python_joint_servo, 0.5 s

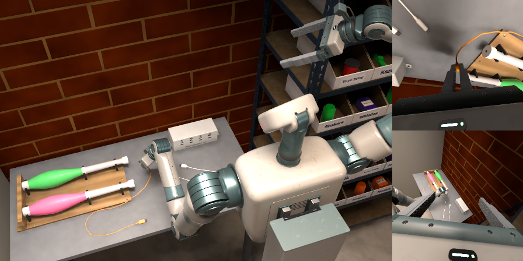R joints 14 132 55 122 -32 53 11, 316 -110 869, 58 59 -56, 77 -62 16, 128. L joints 16 6 2 102 -9 -91 27, 645 361 97, 44 27 -86, -53 85 0, 11. Torso joints 924. Base. Camera -588 459 1600, 66 -19 -73, -30 -95 -2
right.servo_j([0.245, 2.308, 0.962, 2.129, -0.554, 0.924, 0.191])
right.gripper.move(0.128)
left.servo_j([0.279, 0.101, 0.037, 1.783, -0.165, -1.588, 0.474])
left.gripper.move(0.011)
torso.move(0.924)
base.move(0.000, 0.000, 0.000)

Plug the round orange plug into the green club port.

left.servo_j([0.447, -0.026, 0.065, 1.516, -0.470, -1.605, 0.826])
left.gripper.move(0.000)
